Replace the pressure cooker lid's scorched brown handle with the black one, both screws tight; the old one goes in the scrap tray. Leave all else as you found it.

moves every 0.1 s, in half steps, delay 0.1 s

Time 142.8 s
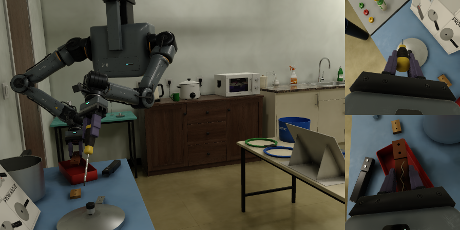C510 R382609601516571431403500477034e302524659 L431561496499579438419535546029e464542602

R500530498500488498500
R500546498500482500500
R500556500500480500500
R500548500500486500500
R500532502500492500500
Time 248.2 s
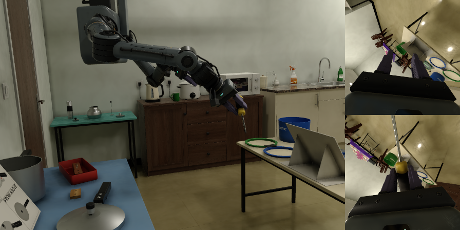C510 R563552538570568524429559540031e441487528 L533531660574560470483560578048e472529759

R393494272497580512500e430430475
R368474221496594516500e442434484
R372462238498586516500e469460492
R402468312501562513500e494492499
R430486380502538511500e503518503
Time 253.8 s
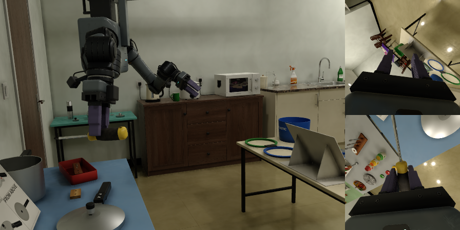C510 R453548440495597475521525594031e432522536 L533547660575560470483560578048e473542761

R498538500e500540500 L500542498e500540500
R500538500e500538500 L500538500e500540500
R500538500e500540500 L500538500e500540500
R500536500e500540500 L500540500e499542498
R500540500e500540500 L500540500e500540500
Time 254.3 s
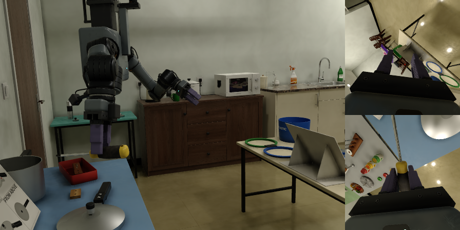C510 R452559440495597475521526594031e432533536 L533558660574560470483560578048e473553761

R500540500e500540500 L500540500e500540500
R500542500e500540500 L500542500e502540500
R500540500e500540500 L500540500e500542500
R500538500e500540500 L500538500e499542498
R500540498e500540500 L500542500e500540500
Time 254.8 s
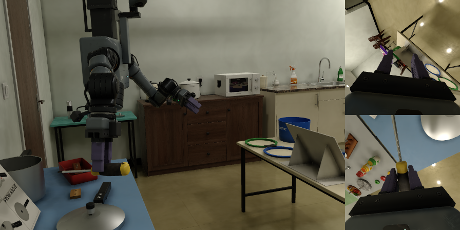C510 R452571440495597475521525594031e432545536 L533569660574560470483560578048e473564761

R500540498e500540500 L500542500e500540500
R500538500e500540500 L500538500e499542498
R500538500e500540500 L500540500e500542500
R500540500e500540500 L500540500e498542500
R500540500e500540500 L500542500e500540500
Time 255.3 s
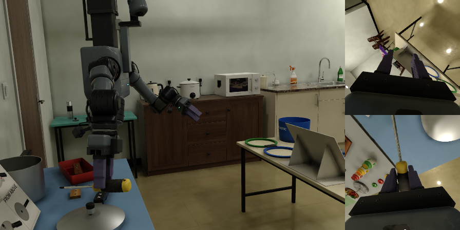C510 R452582440495597475521526594031e432556536 L533580660574560470483560578048e473576761

R500538500e500540500 L499540498e499542498
R500538500e500540500 L500540500e500542500
R500540500e500540500 L500540500e500540500
R500540500e500540500 L500540500e502540500
R500542500e500542500 L500540500e500542500
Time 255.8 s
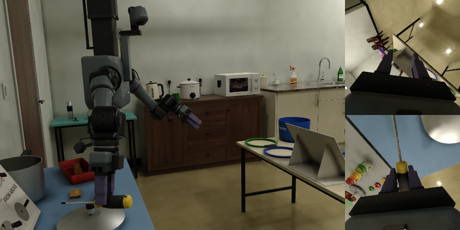C510 R452593440495597475521526594031e432567536 L533592660574560470483560578048e473587761

R500542500e500542500 L500542500e500542500
R500540500e500542500 L500542500e500542500
R500542500e500542500 L500542500e502540500
R500540500e500542500 L500540500e499542498
R500538500e500540500 L500540500e499544498
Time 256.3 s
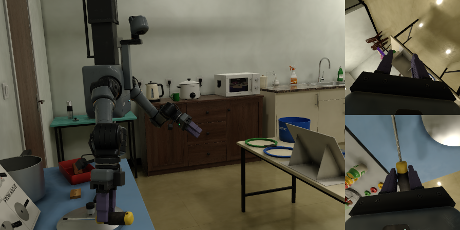C510 R452605440495597475521526594031e432579536 L533603660575560470483560578048e473598761

R500536500e499540498 L500538498e495546495
R500530500e499538498 L500530498e492550492
R500522498e499528498 L498524500e494540492
R499514498e500518498 L500516500e500520498
R500508500 Le501504502
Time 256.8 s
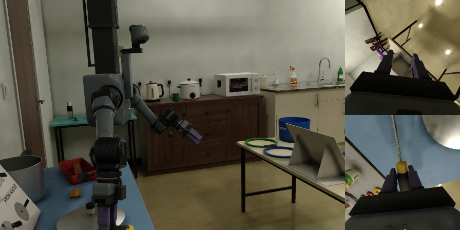C510 R452614440495597475521526594031e432589536 L533612660574560470483560578048e471611759

L502502500
hold
hold
hold
R502508492
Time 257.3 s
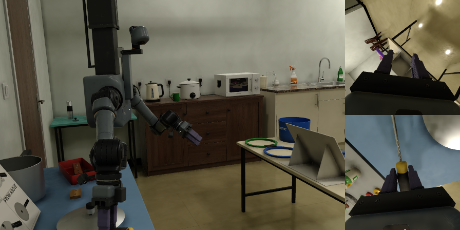C510 R452615440495597475521526594031e432590536 L533613660574560470483560578048e472611759

R504518484
R505532470
R507544461
R507542463
R505536470
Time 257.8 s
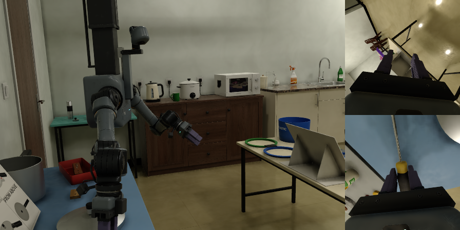C510 R454623433495597476521525595031e436583532 L533613660574560470483560578048e472611759

R504526484
R501520494
R500512500
R500504500500500502513
R500504500
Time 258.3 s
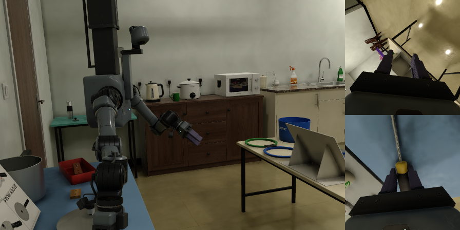C510 R454628430495597475521526594031e437581532 L533613660574560470483560578048e472611759

hold
hold
hold
hold
hold
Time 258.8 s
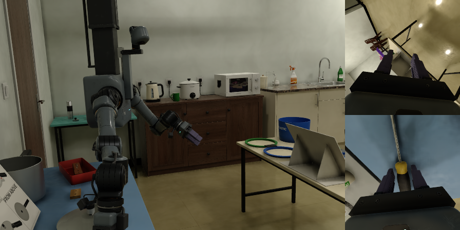C510 R454628430494597475521526594044e437580532 L533613660574560470483560578048e472611759

hold
R502470509500500500540 L500500500500500500540
R502438517500500500540 L500500500500500500540
R504422519500500500540 L500500500500500500540
R505416522500500500540 L500500500500500500540
R505410524502500500540 L500500500500500500540
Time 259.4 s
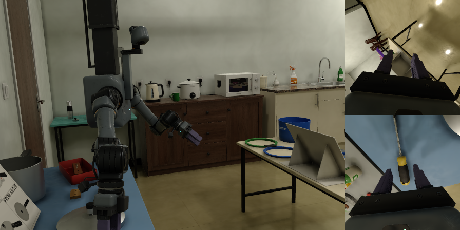C510 R455615433494597474521526594061e436582532 L533613660574560470483560578053e472611759

R505412524 L500500500500500500534
R502436517
R502468509
R501490504
hold
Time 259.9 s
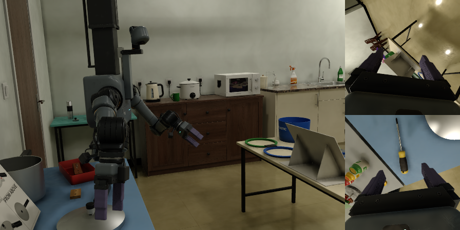C510 R456599438494597475521526594093e434580531 L533613660574560470483560578094e472611759

hold
hold
hold
hold
hold
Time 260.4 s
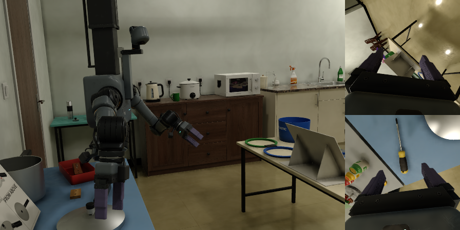C510 R456598438494597475521525594093e434580531 L533613660574560470483560578094e472611759

hold
hold
hold
hold
hold
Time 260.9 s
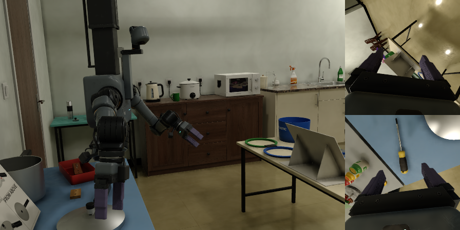C510 R456598438494597475521525594093e434580531 L533613660574560470483560578094e472611759

done
